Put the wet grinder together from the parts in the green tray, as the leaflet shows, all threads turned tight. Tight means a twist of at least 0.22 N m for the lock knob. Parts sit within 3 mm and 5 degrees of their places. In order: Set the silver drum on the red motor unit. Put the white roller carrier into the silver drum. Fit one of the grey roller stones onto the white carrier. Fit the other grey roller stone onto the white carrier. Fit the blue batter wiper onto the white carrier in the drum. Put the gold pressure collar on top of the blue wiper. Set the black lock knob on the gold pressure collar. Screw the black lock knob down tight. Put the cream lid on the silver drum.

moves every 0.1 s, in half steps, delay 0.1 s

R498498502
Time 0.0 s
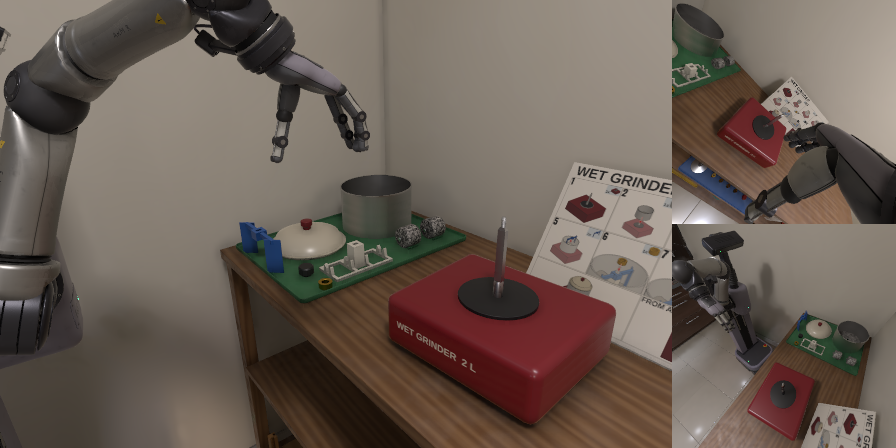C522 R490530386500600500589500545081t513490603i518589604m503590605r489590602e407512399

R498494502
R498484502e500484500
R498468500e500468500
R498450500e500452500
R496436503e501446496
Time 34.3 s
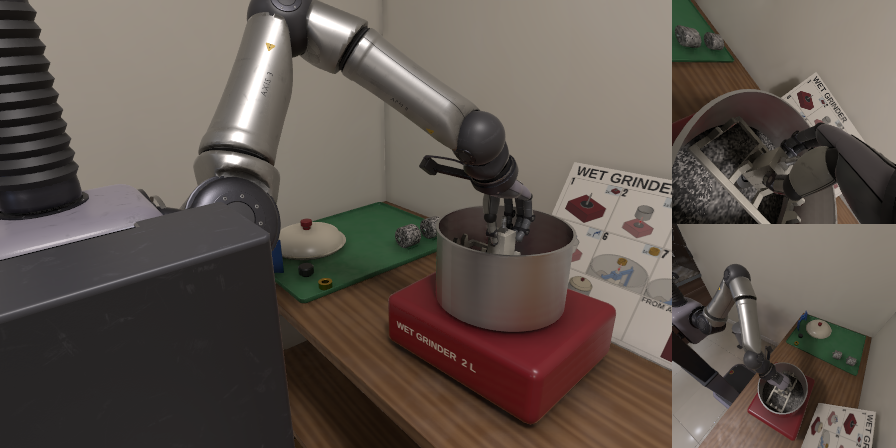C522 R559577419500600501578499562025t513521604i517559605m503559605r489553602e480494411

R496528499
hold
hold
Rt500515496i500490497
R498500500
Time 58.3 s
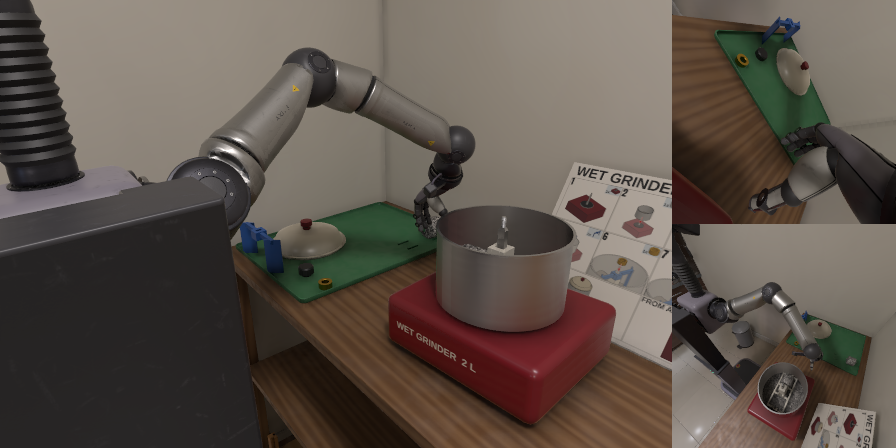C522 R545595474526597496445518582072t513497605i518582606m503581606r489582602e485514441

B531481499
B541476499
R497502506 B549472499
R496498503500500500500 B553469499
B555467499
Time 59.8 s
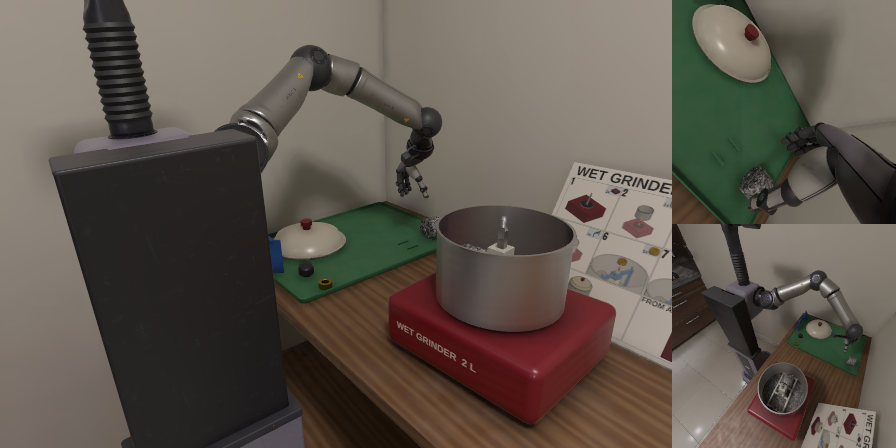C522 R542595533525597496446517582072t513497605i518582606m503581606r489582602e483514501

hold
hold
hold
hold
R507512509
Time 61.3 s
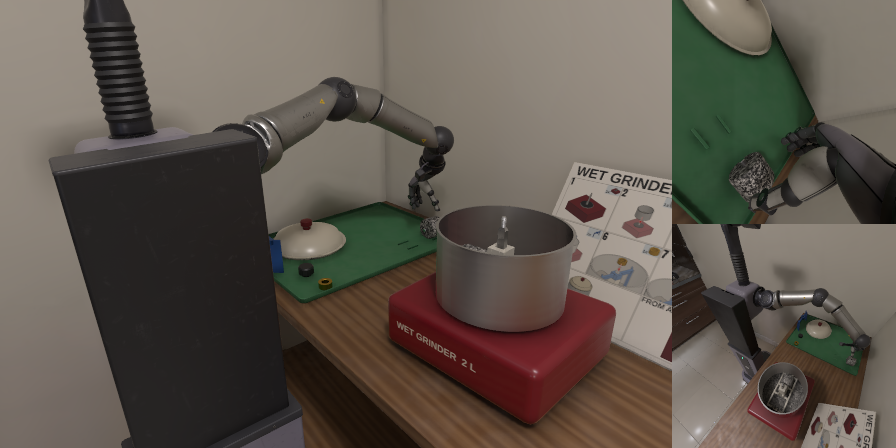C522 R552608543525597496445518582072t513497605i518582606m503581606r489582602e495530500

hold
hold
R504518497502500500500
R508540499
R514558498
R516564498
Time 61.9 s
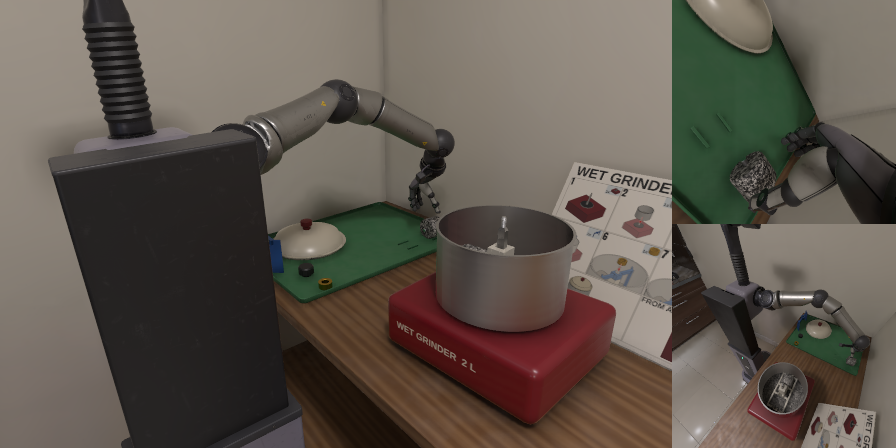C522 R552611543525597497445517582072t513497605i518582606m503581606r489582602e496532499

R514556496
R510542497
R506524497
hold
hold
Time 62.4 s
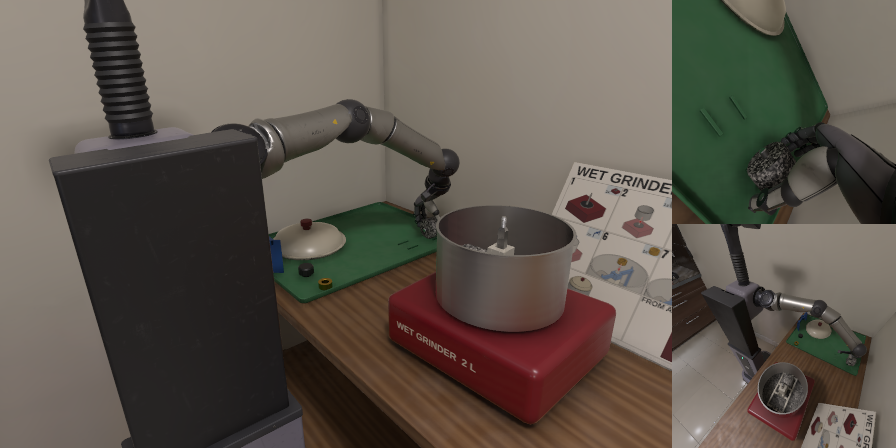C522 R555622543525597497445517582072t513497605i518582606m503581606r489582602e502541496

hold
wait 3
R496496497
hold
hold
hold
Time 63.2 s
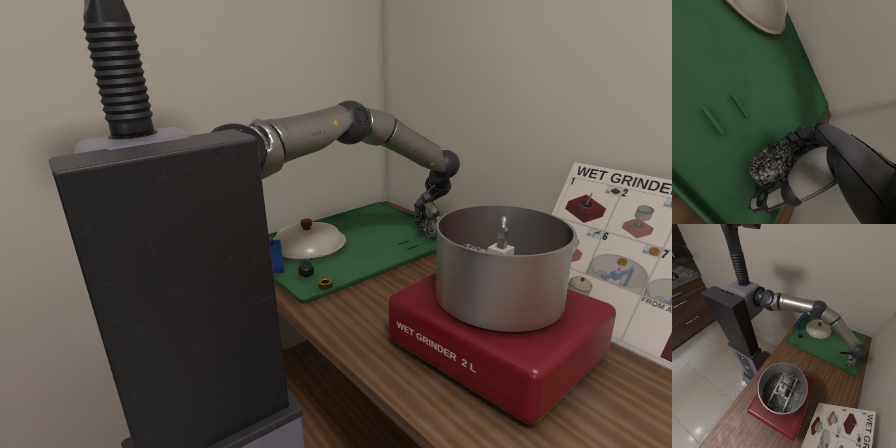C522 R555623542525597497445517582072t513497605i518582606m503581606r489582602e502542495

hold
Rt500508500i499492500m500492500r500491500
Rt500512500i499489500m500489500r500488500
Rt500511500i500489500m500489500r500488500
Rt500503500i500499500m500499500r500495500
Rt500515499i500492500m501496499r500497500
Rt502532494i499483498m501492498r501496500
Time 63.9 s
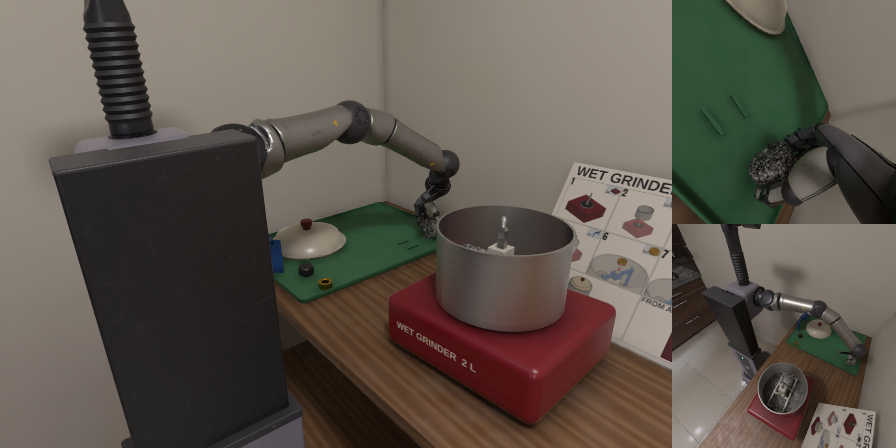C522 R555623543525597497445517582053t513507605i518572606m503572606r489571602e502541495

Rt503541488i499476496m501488497r501494499
Rm500488498r501493499
R494484499t503541486i500474495m500485497
R486458500t503538488i500475496
R480428499500502500500t501533491i500479497m500487498r500494500
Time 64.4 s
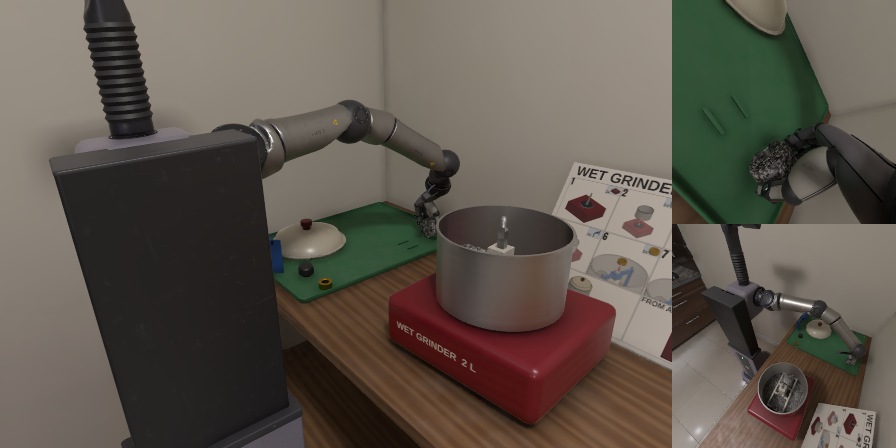C522 R555622542525597497445517582049t514510605i517571606m503571605r489570602e502541496

R477406493502506500500t500526495i500484498m500490499r500496500
R480396474502518500500t499519497i500488499m500493499r500497500
R493396448504534499500t498513498i500491499m500494499r500498500e447414513
R504400425506548499500t498510499i500493500m500495500e448416505
R510402412508556499500t498509499i500494499m500496499r500499500e451420496
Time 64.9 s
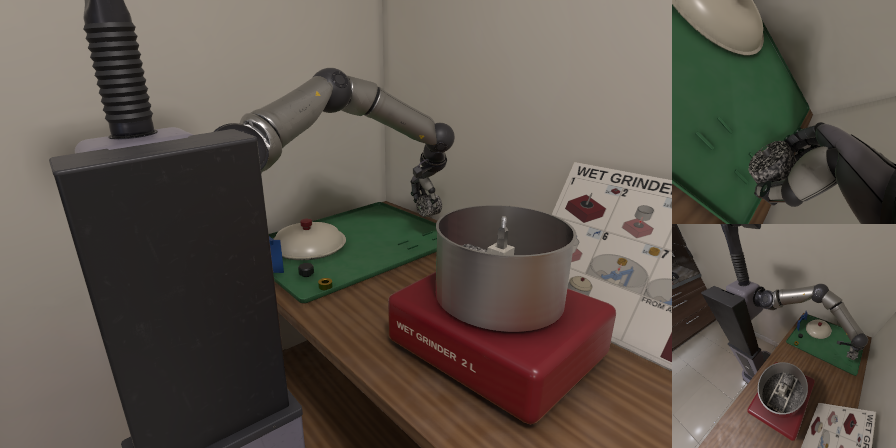C522 R552603537525597495456516588050t514508605i517571605m503571605r489570602e492525500

R512402406510560499500t499515498i500491499m500495499r500498500e452424490
R511402404510560499500t500524496i500486499m500492499r501497500e454434488
R509402404508562501500t501535491i500480497m501489498r501495500e456444490
R510402406508562501500
R512402406508562501500m500488498
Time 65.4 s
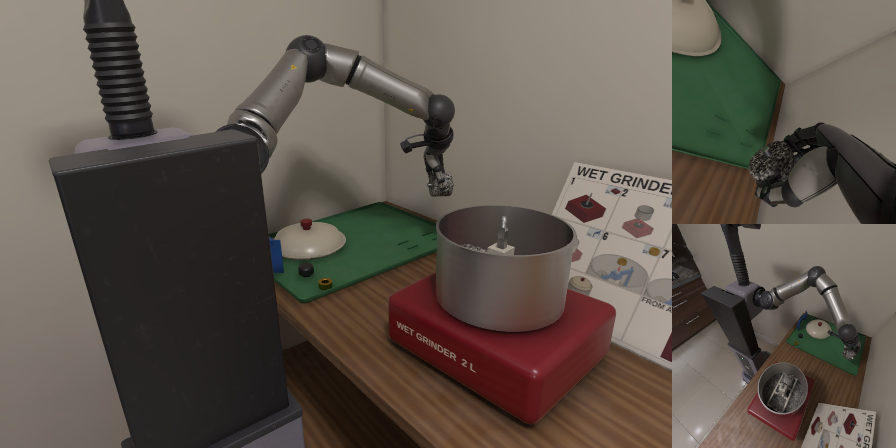C522 R555583517522597492499509600050t513509604i518571605m503571605r490569602e482509498

R512404406508560499500t501531493i499482498m500489498
R512404406508560499500t500527494i499484498m500490498r500496499
R510404406508560499500t500522497i500487499m500492499r500497499e469480496
R510410412508558501500t499518498i500489499m500493499r500498500
R508420424508550499500t499515498i500491499m500494499
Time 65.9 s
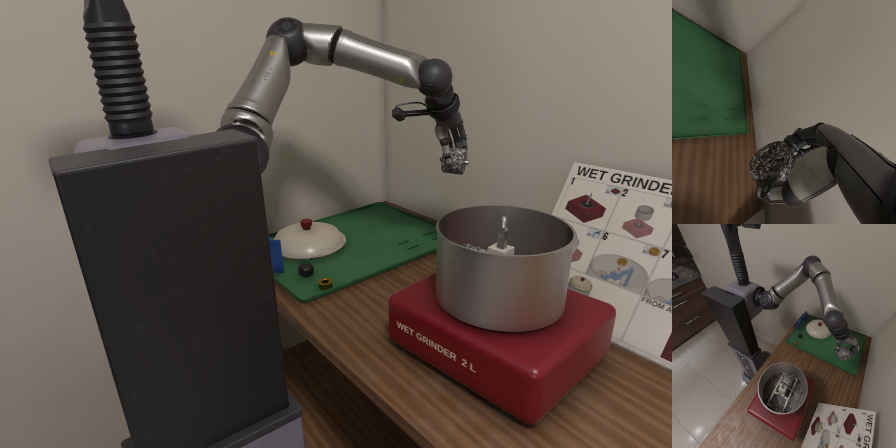C522 R558565499518598489539503592050t513508605i517571605m503571606r490569602e473500496

R505442445504536499500t499513498i500492499m500495499r500499500
R502466469502520500500t500516498i500491499
Rt500523497i500488499m500493499r500498500
R498494498t501528495i500485498m500491498r500497500
Rt501529495
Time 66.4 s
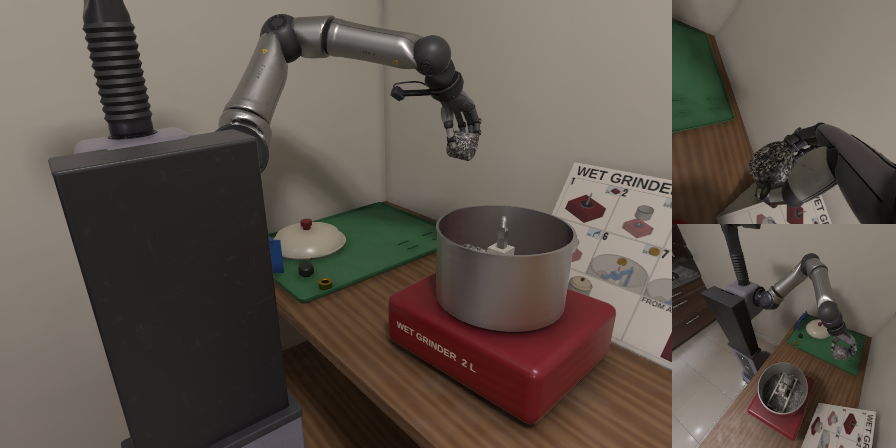C522 R559554488515598489560500580050t513508604i518570605m503571606r489569602e471499495

Rt501528495
Rt501527495 B499501499
Rt501526496i499486499 B495506494
Rt501525496m500492499 B488517485
Rt500524496i500487499 B480529474
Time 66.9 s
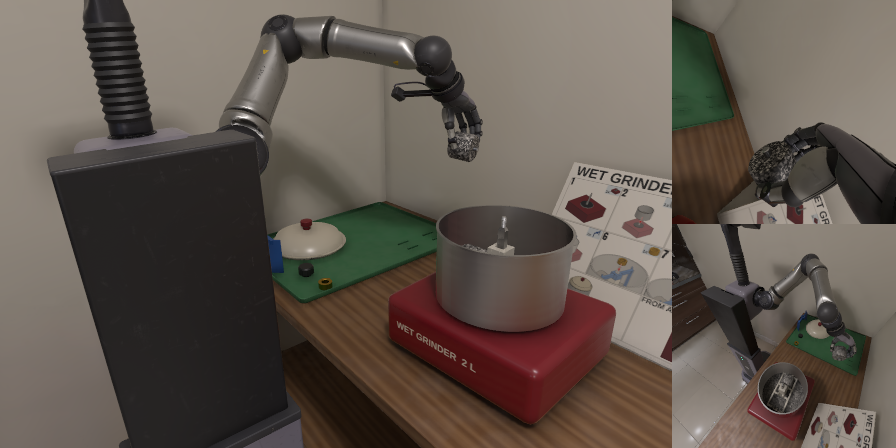C522 R559554486515598488561500579050t513508605i518571605m503571605r489569602e471499494

Rt500523496 B473539465
B468546458
B465551455
B466551455
B468547458
